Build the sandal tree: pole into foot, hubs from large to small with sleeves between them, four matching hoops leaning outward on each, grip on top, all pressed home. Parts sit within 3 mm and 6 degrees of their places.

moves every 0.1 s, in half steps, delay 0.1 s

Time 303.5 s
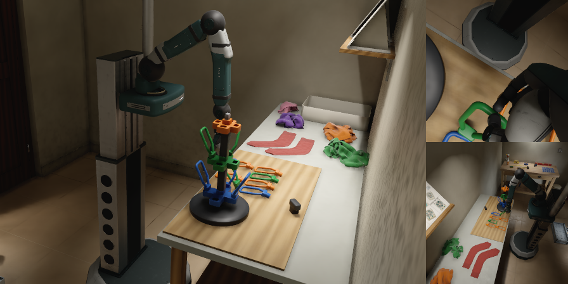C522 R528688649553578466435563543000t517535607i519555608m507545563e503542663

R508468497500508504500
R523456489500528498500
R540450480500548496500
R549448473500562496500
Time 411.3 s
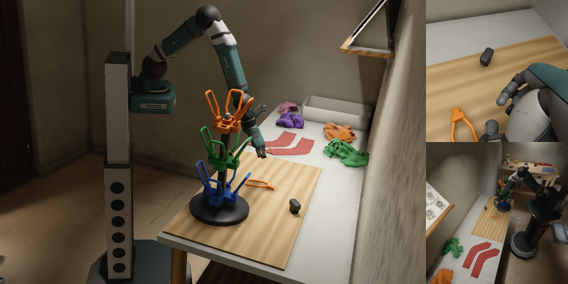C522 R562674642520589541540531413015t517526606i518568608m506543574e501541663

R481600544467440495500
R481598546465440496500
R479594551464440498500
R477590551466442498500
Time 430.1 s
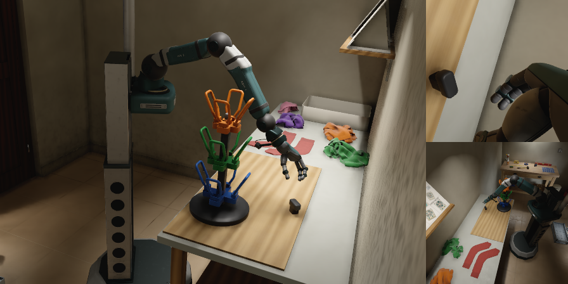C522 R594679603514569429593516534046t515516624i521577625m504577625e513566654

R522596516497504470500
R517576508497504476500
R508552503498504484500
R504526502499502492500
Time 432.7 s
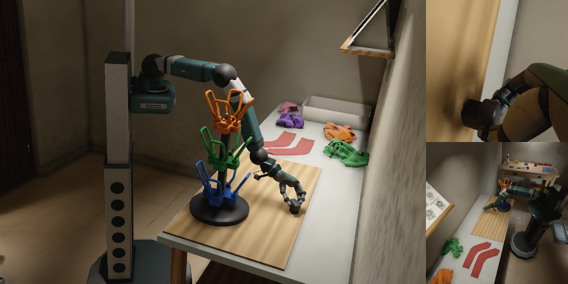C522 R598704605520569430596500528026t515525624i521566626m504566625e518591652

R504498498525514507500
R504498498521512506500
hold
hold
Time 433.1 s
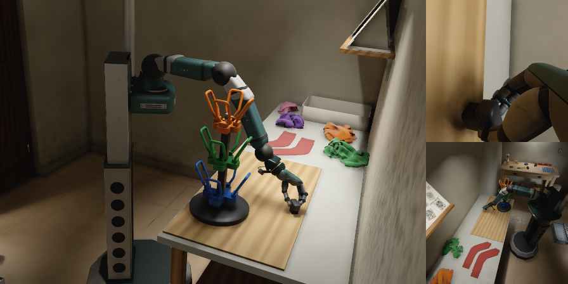C522 R598704604512578439598500520026t515525624i521566626m504566625e518589652

hold
Rt502509498i500495498m500496499
R500498500t503518496i499489497m500493498
R500484500t503526492i499484495m500490497
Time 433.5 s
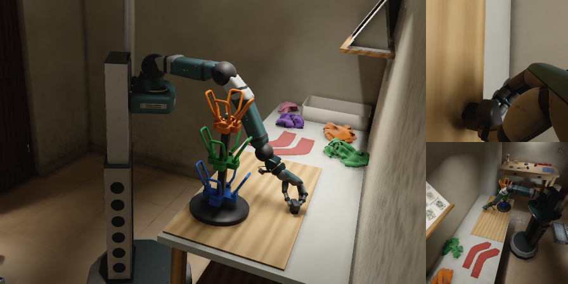C522 R598704604512578439598500520025t516526624i521565625m504565625e518589652

R498464500i499484495
R496438502t502526491i499483494m500490496
R492416505
R485404510500500498500
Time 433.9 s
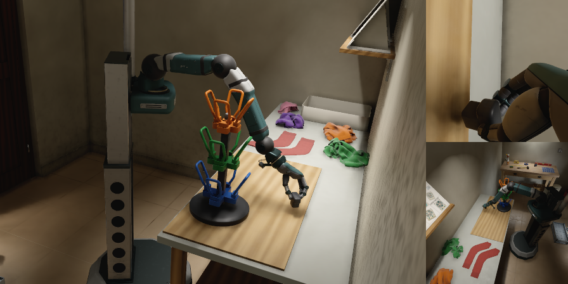C522 R598691605513578439598500520023t516527624i520565625m503564625e516577653

R477398513498500498500
R473394513
R473394513498500500500
R475394511
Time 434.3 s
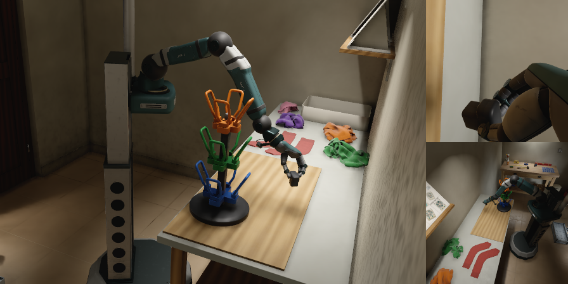C522 R592669608514577438598498521023t516527624i520565625m503564625e509556657

R477394511500500500500
R479392508
R481392508500500502500
R483392506
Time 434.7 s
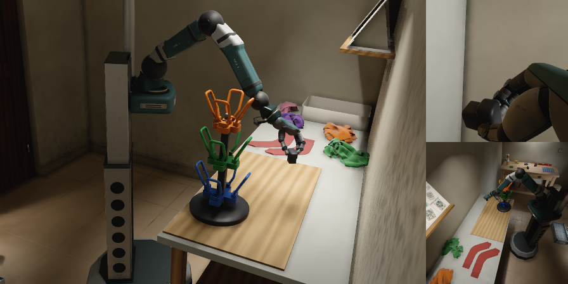C522 R588645611514577438598499521023t516527624i520565625m503564625e499539663

R487392505500500502500t501525491
R489392505
R490396503500500504500
R492416503
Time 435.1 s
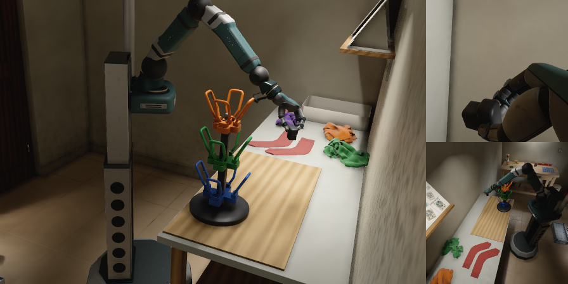C522 R585622612514577438598500521023t516527624i520565625m503564625e487527669

R496442500
R500470500
hold
R500500498
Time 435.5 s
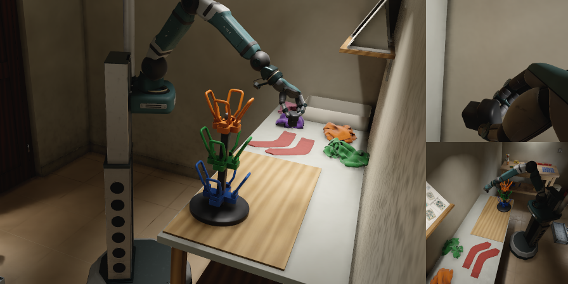C522 R585614613513578438598501521023t516527624i520565625m503564625e483524671

hold
Rt500525492m501490496
hold
B498500504
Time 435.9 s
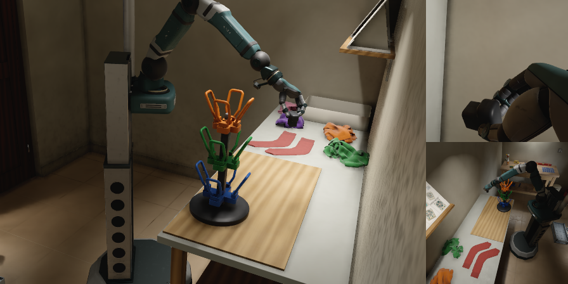C522 R585614612513578438598501521023t515527624i520565625m504564625e483524671

B493500514
R498500500500500500500 B485500529
R496498502 B477499544
R496496504 B470499556
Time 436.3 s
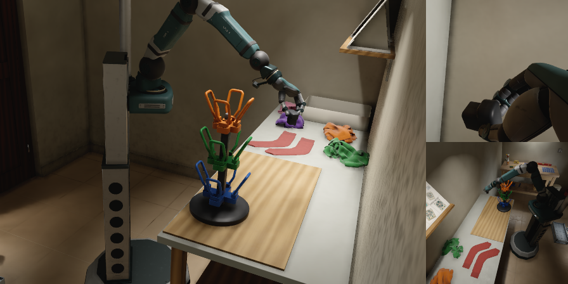C522 R585614624518578440596501529023t514526624i520565625m504564625e479524674

B465498564
B463498569
R500500500 B462497571
B463497570
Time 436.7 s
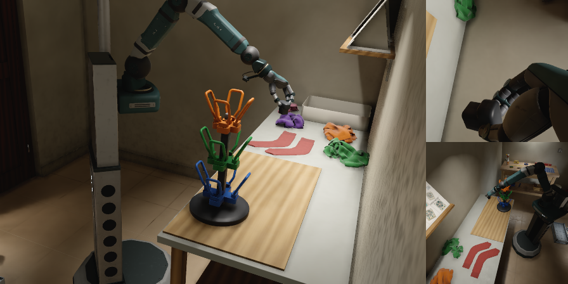C522 R579614655530578445587501548023t514526624i520565625m504564625e466524681

B465498564
B469498555
B475499546
R502502500 B483499533
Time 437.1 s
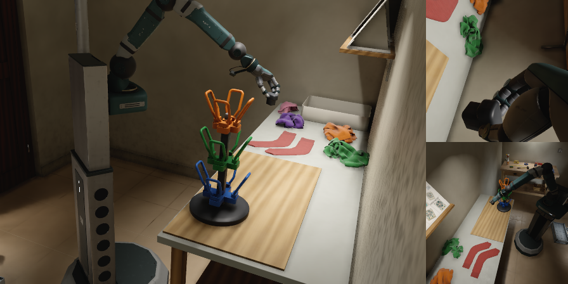C522 R569614678539578451578500563023t514526624i520565625m504564625e453524685

R502502500 B490499518
B500500509
R502500498 B513500512
B527500526
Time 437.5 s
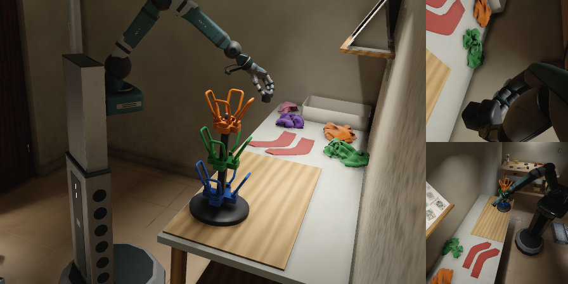C522 R568613685542578453575500566023t514526624i520565625m504564625e452524687

R507504507 B540501542
B551502554
R503500506 B557503560
B558503561
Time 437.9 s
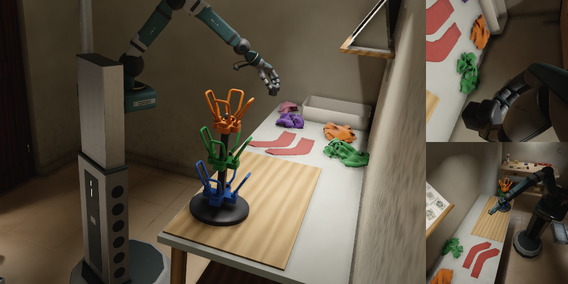C522 R582614725548578459564500577023t514526624i520565625m504564625e466524709

B556503558
B550503551
B540502541
R498498496 B527501527
